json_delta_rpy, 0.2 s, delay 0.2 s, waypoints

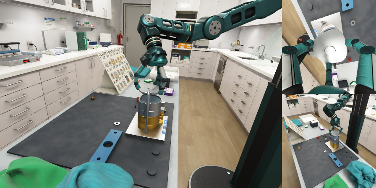R 582 228 1076, 0 0 -100, 63 -78 0, 91, tips 0 -54 152, 49 28 152, -44 25 152. Base. Camera 561 826 1287, 10 -92 -38, -99 -13 5

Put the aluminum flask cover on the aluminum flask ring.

{"arm": {"position": {"x": 0.0, "y": 0.0, "z": -10.0}, "grip": 0.52, "thumb": {"thumb_x": 1.0, "thumb_y": 34.0, "thumb_z": -8.0}, "index": {"index_x": -42.0, "index_y": -33.0, "index_z": -17.0}, "middle": {"middle_x": 37.0, "middle_y": -8.0, "middle_z": -10.0}}, "base": {"forward": 0.4, "left": 0.0, "turn_left": 0.0}}
